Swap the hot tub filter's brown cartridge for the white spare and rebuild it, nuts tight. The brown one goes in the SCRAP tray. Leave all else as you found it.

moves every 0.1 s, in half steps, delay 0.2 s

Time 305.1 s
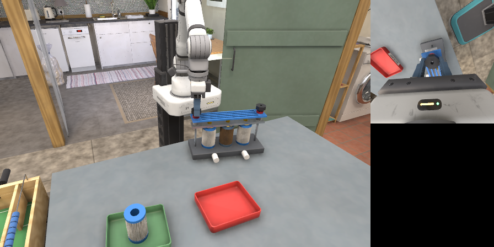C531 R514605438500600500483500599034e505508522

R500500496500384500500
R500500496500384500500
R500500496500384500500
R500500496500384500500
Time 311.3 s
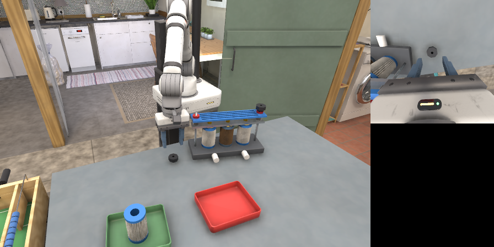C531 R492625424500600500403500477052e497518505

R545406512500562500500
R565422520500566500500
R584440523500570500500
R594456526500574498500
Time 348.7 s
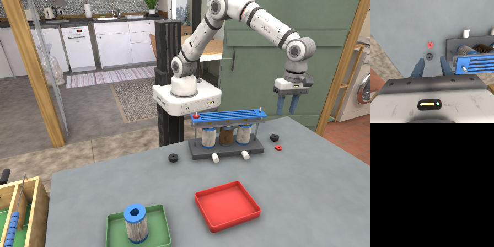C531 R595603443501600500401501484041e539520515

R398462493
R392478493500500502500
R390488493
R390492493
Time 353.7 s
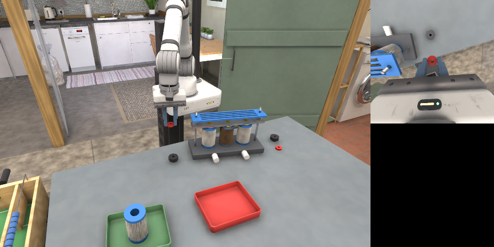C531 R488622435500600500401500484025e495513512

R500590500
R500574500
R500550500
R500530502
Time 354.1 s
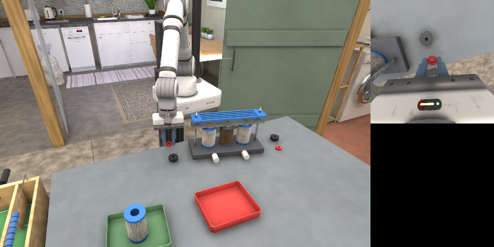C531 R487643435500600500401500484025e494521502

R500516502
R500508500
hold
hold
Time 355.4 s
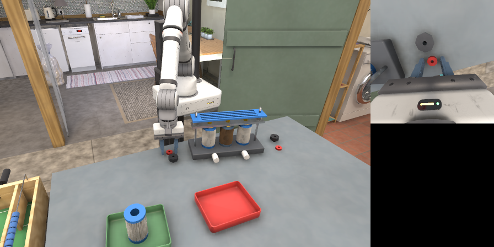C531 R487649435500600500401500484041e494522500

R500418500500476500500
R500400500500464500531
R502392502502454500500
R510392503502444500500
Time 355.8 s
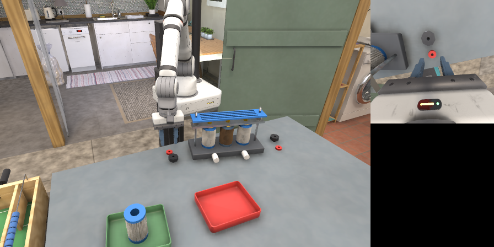C531 R487632435500600499405500468044e495515509

R526394502500436500500
R548404506500432500500
R570420508502430500500
R586438509502428500500
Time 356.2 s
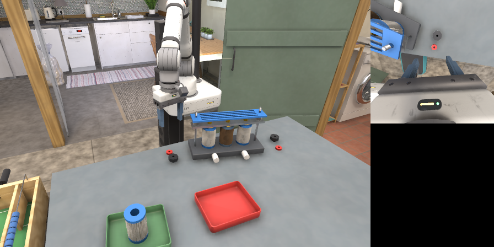C531 R493609436500600499430500429072e498509520

R595452510500428500500
R603466513500432500500
R607476513502438498500
R607484511500446498500
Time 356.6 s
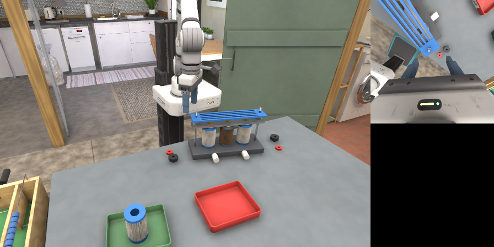C531 R513598439499600500476500403072e505506526

R603488511500454498500
R589492512500466500500
R568500506500478500500
R540508503500490498500
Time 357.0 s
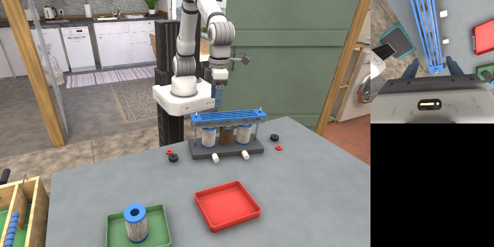C531 R536595441499600500511500401072e512506526

R516516501500496498500
R502516500
R500510500
hold
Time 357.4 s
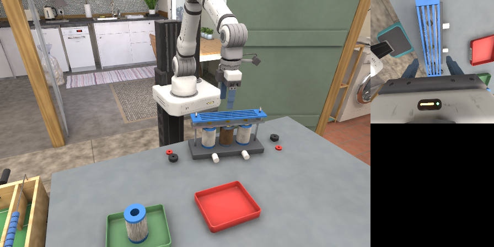C531 R541598442500600500516500401072e514507525

hold
R500500500
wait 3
R498514500
R498528500
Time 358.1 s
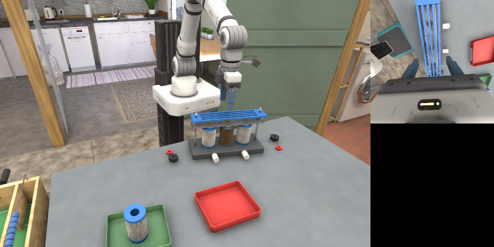C531 R541598442500600500516500401072e514507525

R500542500
R500546502
R500536500
R498522500
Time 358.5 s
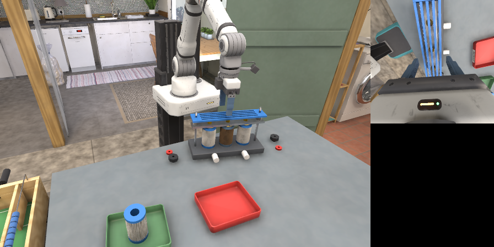C531 R541607442500600500516500401072e515508523

R498512500
R500508500
hold
R500502500
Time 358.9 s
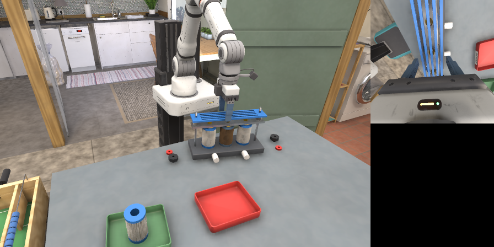C531 R541610442500600500516500401072e515509521

R500500502500500500460
R500500502500500500460
R500500500500500500460
R500500500500500500460
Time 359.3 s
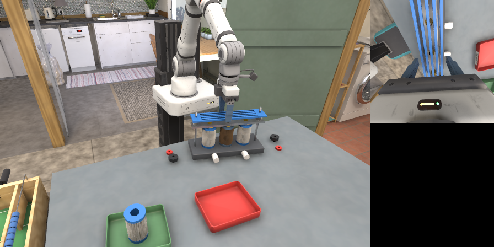C531 R541611442500600500516500401066e515509521

R500500500500500500460
R500500500500500500490
R500498500500500500490
R500486500500500500490
R500472500
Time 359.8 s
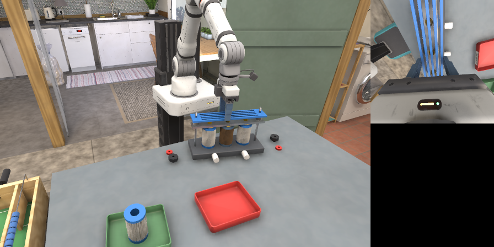C531 R541611442500600500516500401055e515509521

R500462500
R500458500
R504448498500498500500
R512440497500496500500
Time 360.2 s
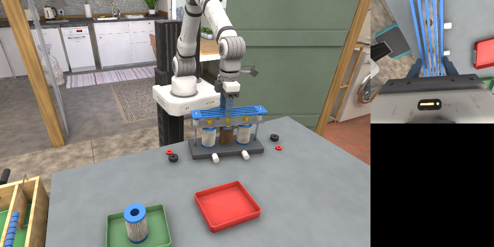C531 R541604442500600500516500401055e514508524

R533448491500492500500
R556466481502488500500
R577496470502484500500
R589520467500478500500
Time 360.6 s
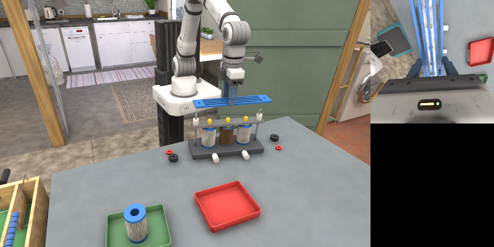C531 R546593440500600500521500402055e516508523

R591534468500474500500
R589542469498474498500
R587548469498472498500
R587548469500470498500
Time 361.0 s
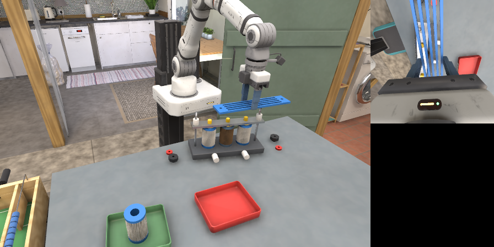C531 R565598434499600501537501407055e527516513

R587550469500468500500
R585554469500468500500
R581560471498470498500
R577566472498472498500
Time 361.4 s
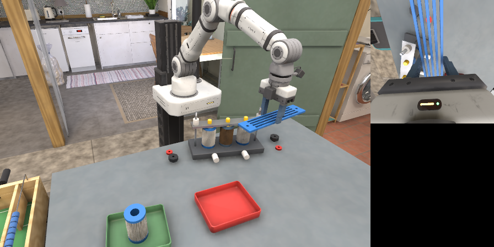C531 R584609427499600501557501418055e539529503

R568572476500472498500
R562580479500474500500
R548590482498478500500
R535594487498482498500
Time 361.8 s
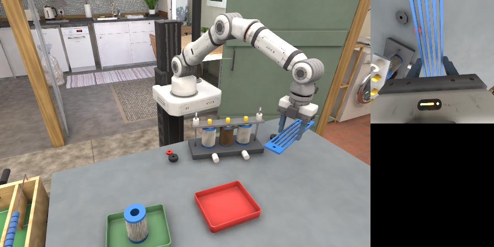C531 R600624422500600501573501432055e549545495

R519586492500488498500
R506572497500494500500
R502550500
R500530502
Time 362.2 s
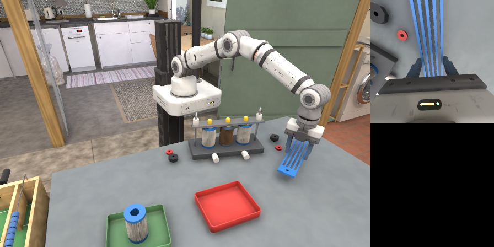C531 R606643419500600501581501441055e554557491

R498514500
R498506500
hold
hold
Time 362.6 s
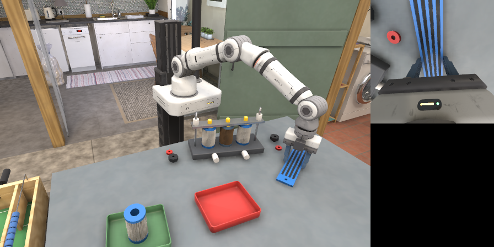C531 R606649419500600500581500441055e555559490

R500502500500500500517
hold
hold
hold
hold
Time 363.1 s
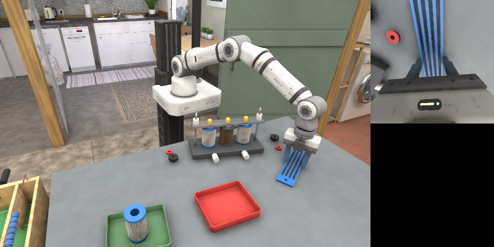C531 R606649419500600500581500441060e555559490

hold
R500490502
R500472502500502500500
R493452507500516500500
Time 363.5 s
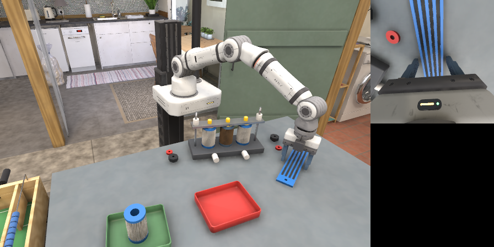C531 R606649419500600500581500441072e555559490

R483434517500538500500
R470426526500562500500
R463420533500584500500
R459424537500596500466
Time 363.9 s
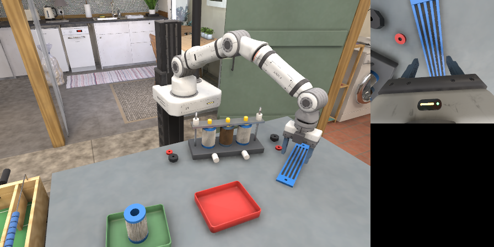C531 R604638422500600500568500426072e551548494

R459430539500602500500
R461436537500604500500
R463438535500604500500
R461438537502604500500
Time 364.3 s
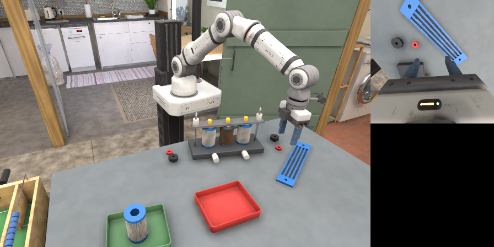C531 R595622429500600500502500400057e543532503

R461438539502606500500
R459436539500602500500
R454434540500598502500
R454438540502584500500
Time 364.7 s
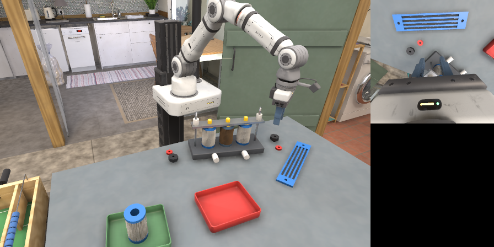C531 R587609437501600500430500428038e536520513

R459448539500564500500
R467466531500542500500
R480488520502522500500
R489506509502510502500
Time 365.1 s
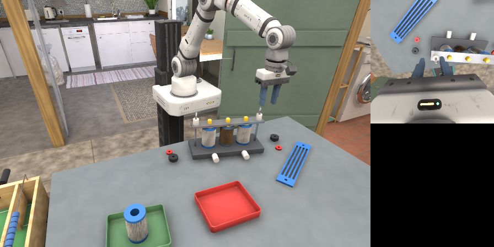C531 R577597445500600499403500477038e528512522

R496514504
R500512502500500500500
hold
R500504500
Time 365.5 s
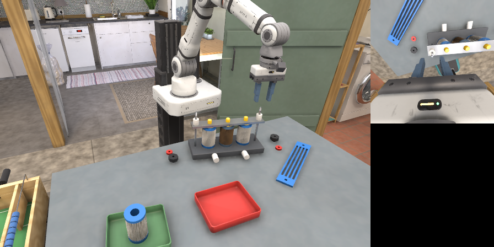C531 R575598448500600500401500484038e528511523

R500502500
hold
hold
R500512500
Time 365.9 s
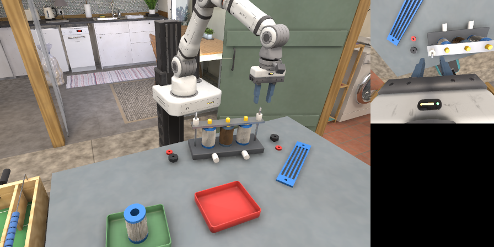C531 R575598448500600500401500484038e528511523

R500528500
R500546500
R500554500
R500552500
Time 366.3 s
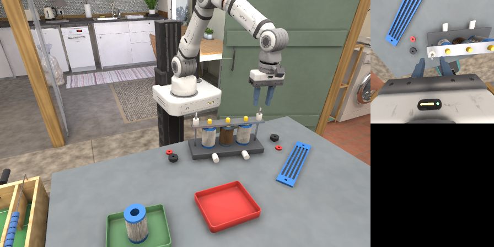C531 R575604447500600500401500484038e529512521

R500542500
R500530502
R500520500
R500510500
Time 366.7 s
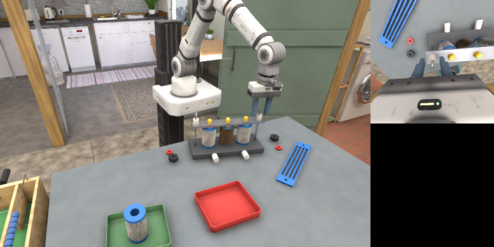C531 R575614448500600500401500484038e530514519

hold
hold
R500498502500500500462
hold
R500500500
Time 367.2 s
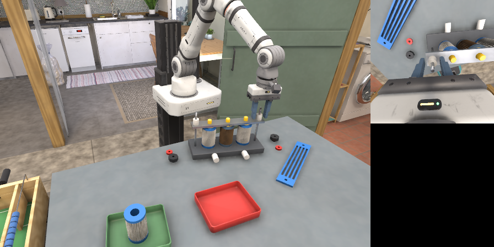C531 R575615448500600500401500484038e530515518

hold
hold
hold
R500498500
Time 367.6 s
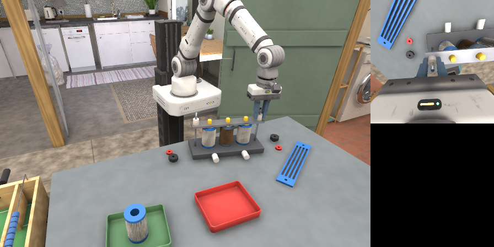C531 R575615448500600500401500484021e530515518

R500482500
R500462500
R500442500
R500432500
R501436506500502500500
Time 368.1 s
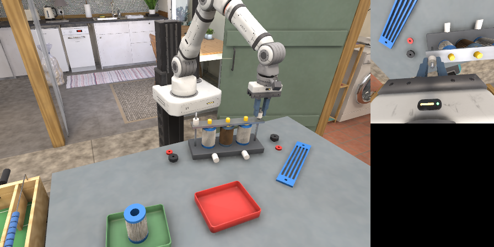C531 R575610448500600500401500484021e529513520

R505452512500504500500
R515480531500506500500
R526508552500512500500
R533534565500520500500
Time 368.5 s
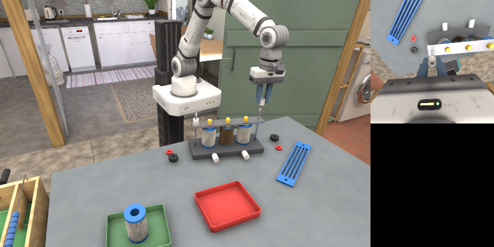C531 R576598450500600500401500486021e528510525

R532556567500526500500
R529574559500530500500
R522586546500532498500
R514594529500532498500
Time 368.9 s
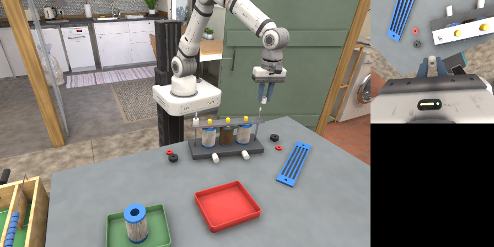C531 R583607463500600500400500502021e530509529

R509600517500530500500
R505602506500526500500
R502598502500522500500
R500586500500516498500
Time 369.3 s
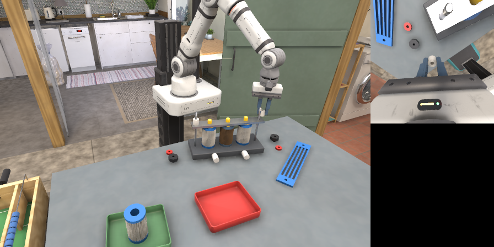C531 R586628469500600500403500525021e537514524

R498570500500508498500
R500548500500504500500
R500528500
R500514500
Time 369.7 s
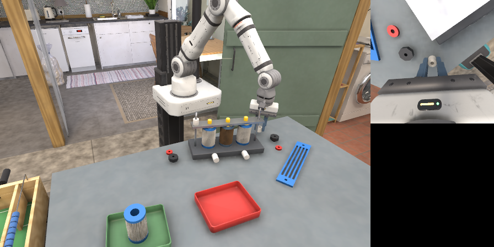C531 R586645469500600500406500535021e543520517

R500506500
hold
hold
R500502500500500500517
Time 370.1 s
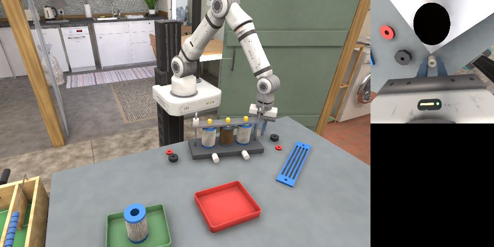C531 R586648469500600500407500536021e543521517

hold
hold
R500496502
R498478502
R498458500
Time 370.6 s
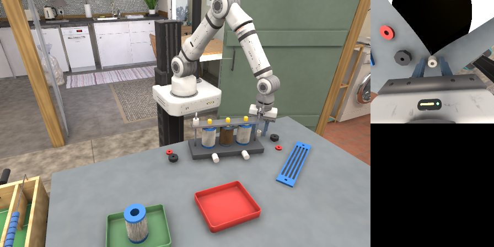C531 R586648469500600500407500536038e543521517

R488432495500496500500
R477414490500492500500
R457408482500490500500
R440416475500486500500
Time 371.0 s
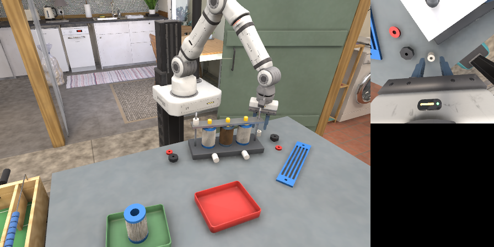C531 R583635468500600500406500533038e537515522

R426426468500484500500
R419436465500482500500
R413442462500480502500
R411448462500480502500
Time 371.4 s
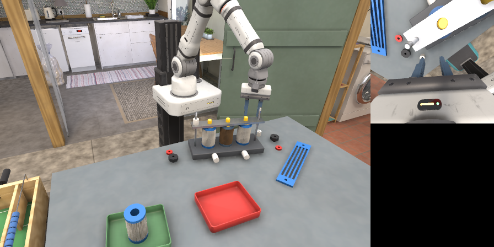C531 R568618461501600500402501521038e525508527

R411452462500480502500
R409452462500478500500
R409452460500478500500
R409452460500480502500
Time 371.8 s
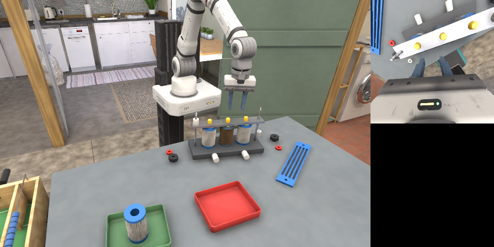C531 R549607453501600500400501505038e516506530

R409456460500482502500
R409456460500482502500
R409464462500486502500
R413474464500488502500
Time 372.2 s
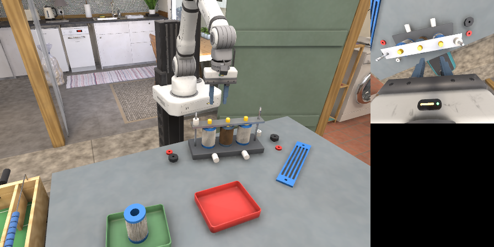C531 R529597444501600500400501491038e509505529

R434496472500492500500
R458516480500496500500
R481524490
R494518497
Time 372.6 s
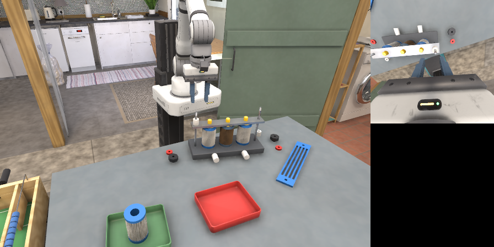C531 R514595438501600500401501484038e505506526

R500512500
hold
R500504500
hold
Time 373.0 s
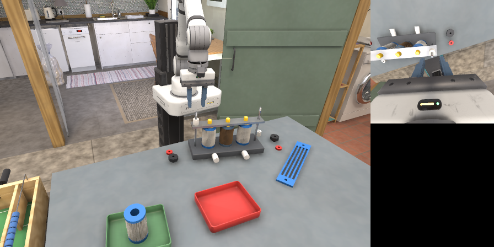C531 R513598437500600500401500484038e505507524

hold
hold
R502512500
R502528500
R500544500
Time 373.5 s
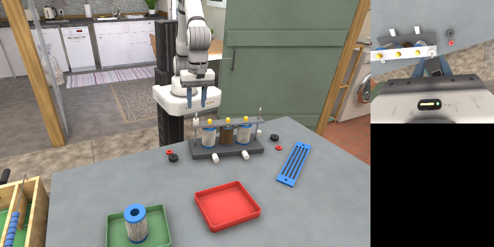C531 R513599437500600500401500484038e505507524

R500554500
R500550502
R500542502
R500530502
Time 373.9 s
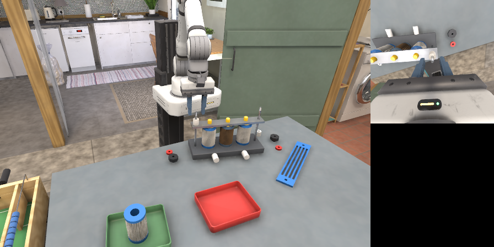C531 R514609438500600500401500484038e505509520

R500520500
R500510500
hold
hold
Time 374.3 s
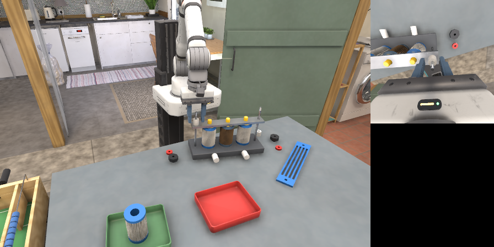C531 R514615438500600500401500484038e505510518

R500500500500500500462
hold
hold
hold
hold
